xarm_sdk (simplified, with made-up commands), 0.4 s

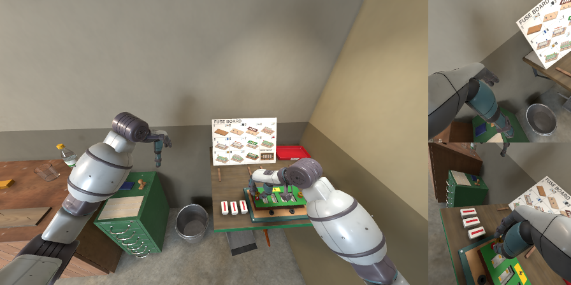R 538 -167 97, -1 -1 -100, 69 72 -1, 13, tips 21 42 153, 34 74 155, 9 76 155. L 649 298 211, 0 0 -100, -100 0 0, 119, tips 21 13 152, 30 -130 154, 6 -130 154. Base. Camera 139 6 684, 79 6 -61, 8 -100 0
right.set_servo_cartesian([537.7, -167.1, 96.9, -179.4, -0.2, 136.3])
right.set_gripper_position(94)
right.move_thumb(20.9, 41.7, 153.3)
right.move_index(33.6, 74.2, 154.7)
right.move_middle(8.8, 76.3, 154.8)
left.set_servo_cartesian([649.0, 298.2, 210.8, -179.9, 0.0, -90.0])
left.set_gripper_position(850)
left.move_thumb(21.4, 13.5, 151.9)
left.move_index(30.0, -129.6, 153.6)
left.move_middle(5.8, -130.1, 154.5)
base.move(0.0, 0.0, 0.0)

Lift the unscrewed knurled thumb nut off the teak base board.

right.set_servo_cartesian([570.3, -108.3, 84.6, -179.3, 0.1, 121.7])
right.set_gripper_position(0)
right.move_thumb(22.8, 55.2, 149.3)
right.move_index(32.5, 67.7, 152.7)
right.move_middle(8.5, 69.7, 152.2)
left.set_servo_cartesian([649.2, 298.5, 210.3, -179.9, 0.0, -90.0])
base.move(-0.1, -0.1, 0.0)
